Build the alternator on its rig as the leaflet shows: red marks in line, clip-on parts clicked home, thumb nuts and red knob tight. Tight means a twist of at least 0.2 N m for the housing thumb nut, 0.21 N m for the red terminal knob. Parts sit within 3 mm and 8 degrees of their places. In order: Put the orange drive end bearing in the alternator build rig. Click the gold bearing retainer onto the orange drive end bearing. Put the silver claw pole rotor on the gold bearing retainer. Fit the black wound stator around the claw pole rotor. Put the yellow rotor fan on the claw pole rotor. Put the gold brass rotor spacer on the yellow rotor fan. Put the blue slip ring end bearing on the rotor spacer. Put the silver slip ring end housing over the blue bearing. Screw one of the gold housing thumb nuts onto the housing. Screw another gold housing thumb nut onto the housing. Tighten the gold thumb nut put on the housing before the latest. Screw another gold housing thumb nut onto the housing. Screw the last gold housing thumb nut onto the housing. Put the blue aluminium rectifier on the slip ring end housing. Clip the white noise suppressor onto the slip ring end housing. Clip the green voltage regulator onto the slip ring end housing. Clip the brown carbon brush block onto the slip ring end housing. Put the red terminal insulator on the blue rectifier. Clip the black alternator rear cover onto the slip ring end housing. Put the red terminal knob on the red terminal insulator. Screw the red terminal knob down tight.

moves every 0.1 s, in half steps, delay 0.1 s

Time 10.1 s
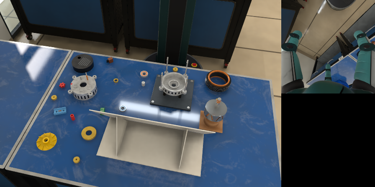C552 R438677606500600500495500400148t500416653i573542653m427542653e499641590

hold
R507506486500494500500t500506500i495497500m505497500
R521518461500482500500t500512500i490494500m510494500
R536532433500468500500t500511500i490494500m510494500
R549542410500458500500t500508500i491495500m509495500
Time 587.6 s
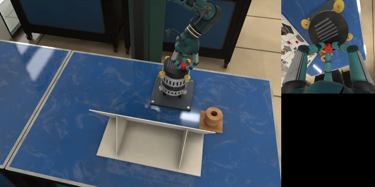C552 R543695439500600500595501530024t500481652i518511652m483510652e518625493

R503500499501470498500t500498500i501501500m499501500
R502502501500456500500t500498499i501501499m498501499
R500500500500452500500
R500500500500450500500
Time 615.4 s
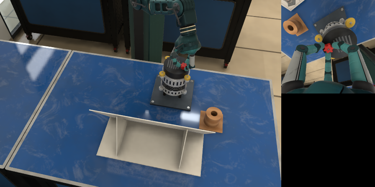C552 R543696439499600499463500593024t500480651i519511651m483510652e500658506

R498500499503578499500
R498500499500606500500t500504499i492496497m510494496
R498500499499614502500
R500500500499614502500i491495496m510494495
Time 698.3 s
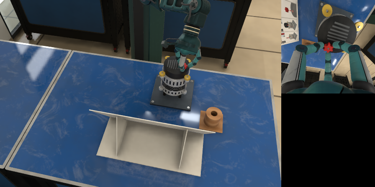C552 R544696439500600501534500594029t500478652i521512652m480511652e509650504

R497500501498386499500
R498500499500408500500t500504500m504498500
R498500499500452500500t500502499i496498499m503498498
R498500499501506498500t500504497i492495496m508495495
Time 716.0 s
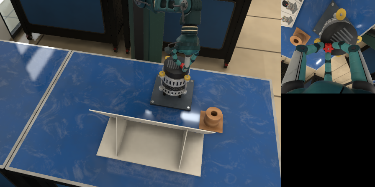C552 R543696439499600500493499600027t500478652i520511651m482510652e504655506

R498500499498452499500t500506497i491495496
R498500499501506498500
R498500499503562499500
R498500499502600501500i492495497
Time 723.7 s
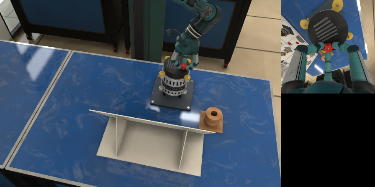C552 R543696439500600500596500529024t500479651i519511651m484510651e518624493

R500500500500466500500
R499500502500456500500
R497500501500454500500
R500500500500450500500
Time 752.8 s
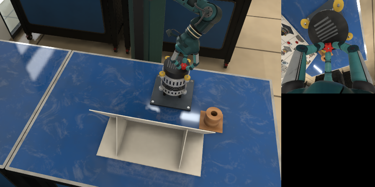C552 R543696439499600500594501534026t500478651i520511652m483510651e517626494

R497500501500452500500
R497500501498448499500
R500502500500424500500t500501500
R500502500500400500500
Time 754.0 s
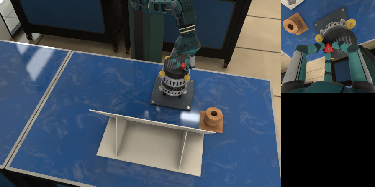C552 R543696439500600500464500593025t500480651i519511651m482510652e500658506

R500498500500612500500t500502499i496498498m506496497
R501500498500616500500t500503498i495497498
R501500498499616502500t500506498m507496497
R501498498499608502500t500506498i493496497m508495497
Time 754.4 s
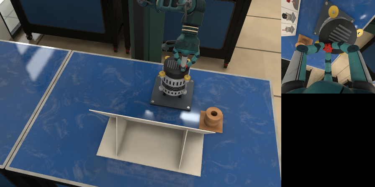C552 R543696439501600501536499593024t500480651i518510651m483510651e507652504

R498498499499582502500i492495496m508495496
R500498500500556500500t500503498i495496498m504497498
R500498500500544500500t500503499i494496498m504497498
R500500500500542500500t500505498i493495497m505496497
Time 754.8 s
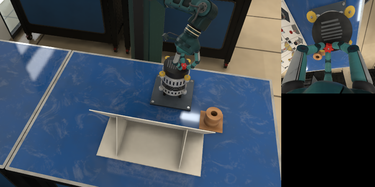C552 R543696439500600500583500555024t500480651i519511651m483510651e514639498

R500500500500542500500i492495497m506496497
R500500500500532500500t500503499i496497499m503498499
Rt500499500i500500499m500500501
R500500500500490500500i501500500m499501501
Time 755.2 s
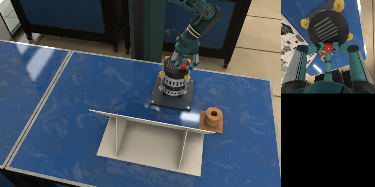C552 R543696439500600500595500532025t500480651i519511652m483510651e517626493

R500500500502470501500m499501500
R499500502502458501500
R499500502500454500500
R499500502500452500500
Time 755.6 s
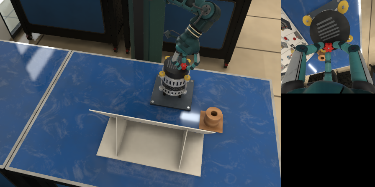C552 R543696439499600500589500546028t500478652i521512652m482510652e516634496

R500500500500434500500
R500500500501408498500i499499500
R499502502501390498500
R497500501498386499500t500498501i501500500m499500501
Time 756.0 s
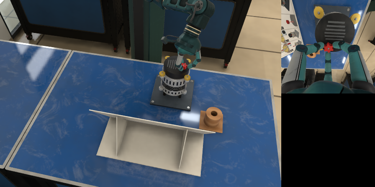C552 R544696439500600501556499583028t500478652i521512652m482511652e510647502

R497500501498386499500i499500500
R498500499500388500500t500502499i495497498m504498498
R498500499498420499500t500507497i490495496m509495496
Rt500509497i489494495m511494495
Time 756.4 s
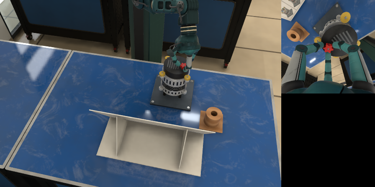C552 R543696439500600500487500599029t500477652i520512652m481511652e501657506

R498500499500526500500t500506498
R498500499502578501500
R500500500502606501500
R501500498500614500500
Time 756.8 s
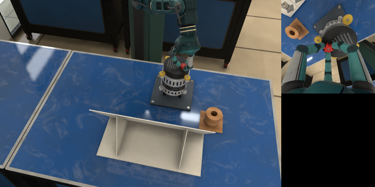C552 R543696439500600500478500598024t500480651i518510651m483510652e502657506

R501500498499614502500
R501500498499614502500
R501498498499594502500
R498498499501568503500i491495496m507496497
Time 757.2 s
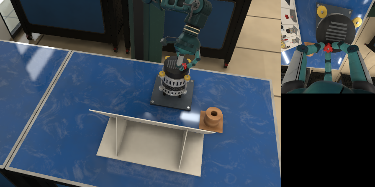C552 R543696439500600500556500583024t500480651i518510651m483510652e511646502

R498498499502548501500
R498498499500542500500i490494495m508496496
R500500500500542500500
R500500500500538500500m509495496
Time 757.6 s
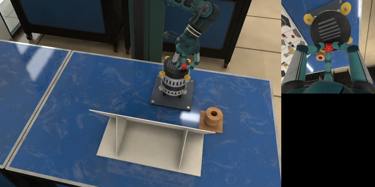C552 R543696439500600500589500545024t500480651i519511652m483510652e515634496

R499498502500522500500m508496496
R499498502
hold
hold
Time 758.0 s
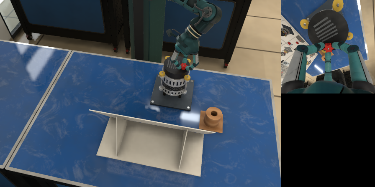C552 R543696439500600499596500529024t500480651i519511652m484509651e518625493

R499500502t500504498i493496497m505497498
R500502500500498500500t500501500i498499500m501499500
R500502500500486500500t500499500i501500500m499500500
R500502500501472498500t500498500i501501500
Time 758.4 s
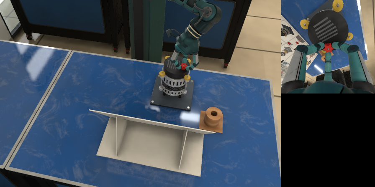C552 R543696439500600500596500529024t500479651i519511652m483510651e517625493

R500502500501466498500t500498500i501501500m498501500
R500502500500464500500t500498500i502501500m498501500
R499502502499464502500t500497500i503502500m497502500
R499500502499464502500
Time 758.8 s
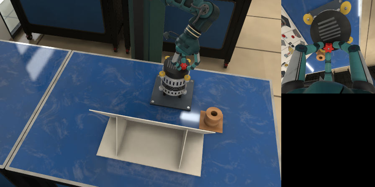C552 R543696439500600500586500550030t500477652i521512652m481511652e515636497

R500500500500446500500t500497500m496502500
R500500500501414498500
R497502501500394500500t500498501m497502501
R497500501500388500500i501500500
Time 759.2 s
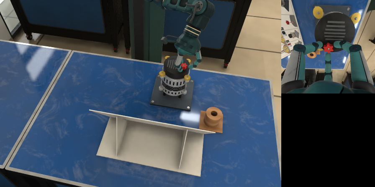C552 R544696439500600500565500576036t500473652i523514652m478513652e510647502

R497500501500386500500
R497500501500386500500
R498500499498414499500
R499500497498460499500
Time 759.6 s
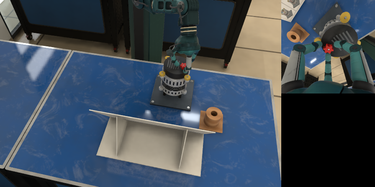C552 R543696439499600500489499599039t500472653i524514652m476514652e501657506

R500500500
hold
R499500502501500498500
hold
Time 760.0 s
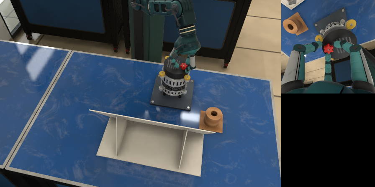C552 R543696439500600500462500592039t500472653i524514652m476514653e499658506

R500500500500500500500t500504500i498499500m503498500
R500500500t500509500i493496500m508495500
Rt500512500i490494500m511494500
Rt500508500i490494500m510494500
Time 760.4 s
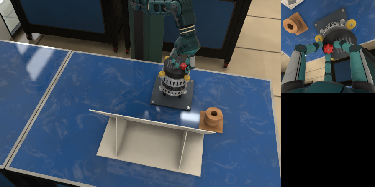C552 R543696439500600500462500592032t500476653i522513652m479512653e499659506

Rt500501499i499499499m503498498
Rt500516491i480488487m522487486
Rt500530481i465480471m537479470
Rt500537474i457475460m544475458
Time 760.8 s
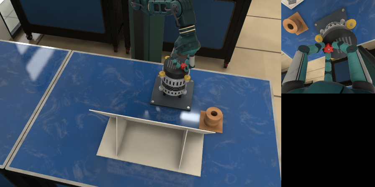C552 R543696439500600500462500592024t500481652i518510653m482510653e499659506

R499498502500510500500t500535475m544475458
R499498504500550500500m544475457
R499498504500580500500t500533476
R501498503499562502500
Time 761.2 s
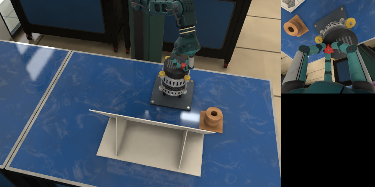C552 R543696439500600500475500597021t500484651i517510651m482510653e500658506

hold
hold
R500498500500506500500i458477461m543476459
R500498500500528500500
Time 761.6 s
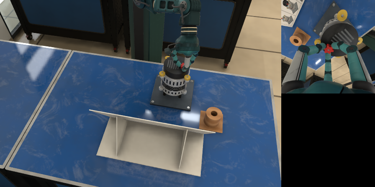C552 R543696439500600500502500600021t500483651i517510651m483510652e503656506

R502498501500546500500
R502498501500536500500
hold
hold
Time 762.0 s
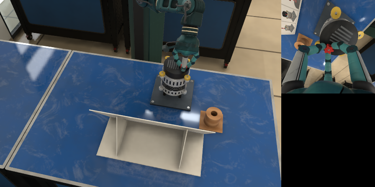C552 R543696439500600500523500597021t500483651i517510651m483510652e506654505

Rt500527484i465481474m536480472
Rt500510495i487493493m514492493
Rt500499500i500500501m500500501
Rt500499500i501500500m499501500
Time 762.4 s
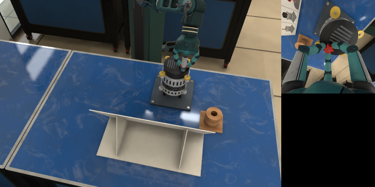C552 R543696439500600500524500597023t500482651i518511652m483510652e506653505

Rt500499499m499501499
R499500502500502500500t500499499i500500499m498501499
Rt500495500i504502499m495503500
Rt500492500i506503499m494503500
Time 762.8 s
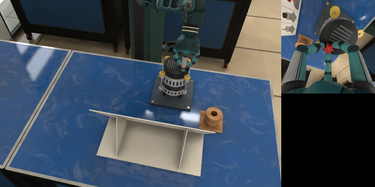C552 R543696439500600500524500597027t500480651i520512652m481511652e506653505

Rt500493501i505503500
Ri502501501m498501500
hold
hold
R500474500t500494500i505503500m494503500
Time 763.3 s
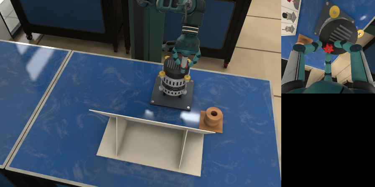C552 R543696439500600500525500597040t500472652i525514653m476514652e506653505

R498446503t500490500i508505500m491505500
R490428515
R477428530
R467436545
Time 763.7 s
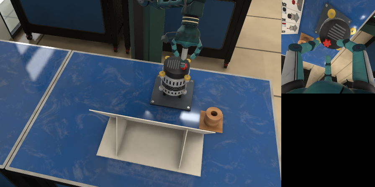C552 R542685441500600500525500597058t500462652i532519653m468519652e507652505

R462446552
R471462543
R481474528
R491488513
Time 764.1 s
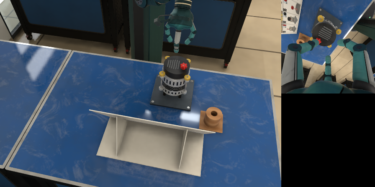C552 R536675450501600499525500597060t500462652i533519653m467519652e505656508

hold
hold
hold
hold
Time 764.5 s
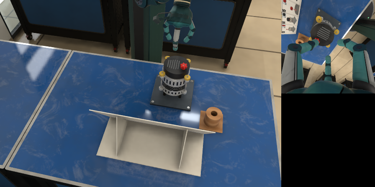C552 R535674451500600500525500597060t500462652i533519653m467519652e505656508

hold
hold
hold
hold
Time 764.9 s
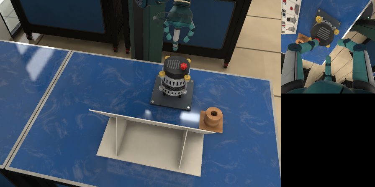C552 R535674451500600500525500597060t500462652i533519653m467519652e505656508

hold
hold
hold
hold
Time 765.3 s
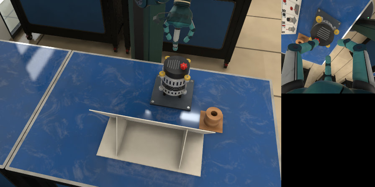C552 R535674451500600500525500597060t500462652i533519653m467519652e505656508

done
